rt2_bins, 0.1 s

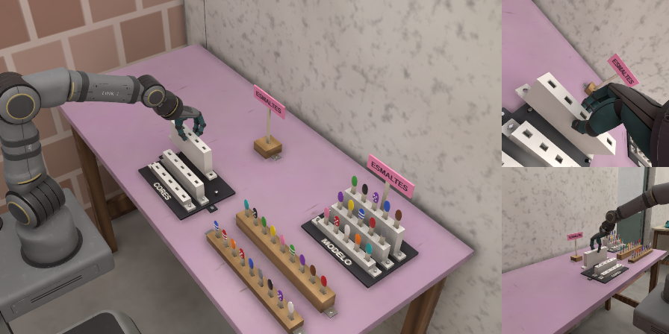R 490 31 130, 0 0 -100, 100 0 0, 19, tips 13 23 104, 18 54 105, 4 55 106. Base. Camera -70 -1028 1046, 44 61 -66, 81 -58 0

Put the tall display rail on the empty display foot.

0 128 126 123 128 128 128 242 128 128 128 128 128 128 128 128 128 128 128 128
